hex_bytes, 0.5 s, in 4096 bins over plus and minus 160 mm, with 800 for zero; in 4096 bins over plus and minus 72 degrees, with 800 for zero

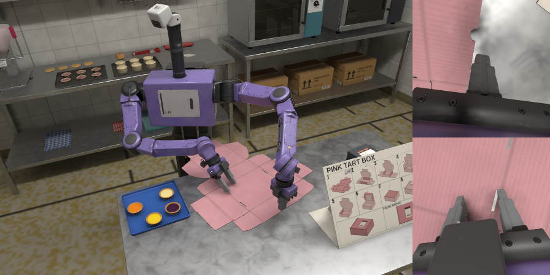R 40 974 1125, 49 82 -31, -53 0 -85, 50. L 240 948 953, 0 100 1, 59 0 -81, 0. Base. Camera 1838, -4 54 84, 100 7 0

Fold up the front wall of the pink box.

7CD80784380080080077C80580F8C2800800800FFF800800800
